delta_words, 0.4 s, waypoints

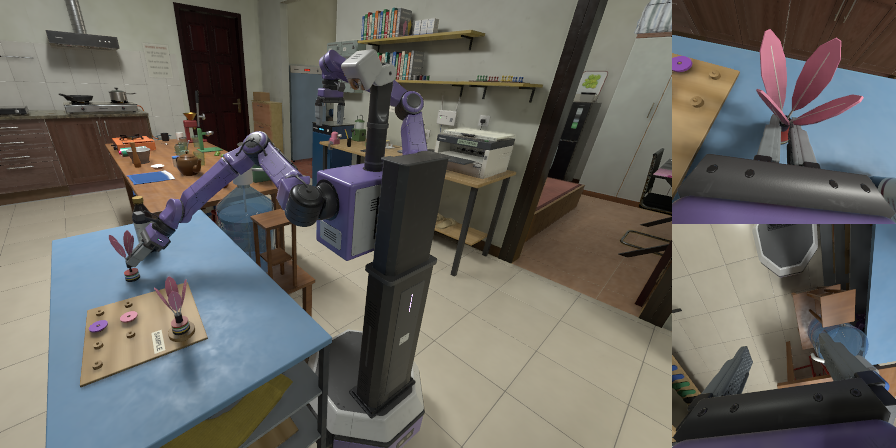R -19 147 1285, 0 100 0, -79 0 -61, 94. L -627 539 821, -60 64 -48, -62 0 78, 15. Base. Camera 604, 2 42 91, 100 -4 0

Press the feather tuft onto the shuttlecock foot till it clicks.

R right 0 L down 11 tipaway 0 close 15 B500500500
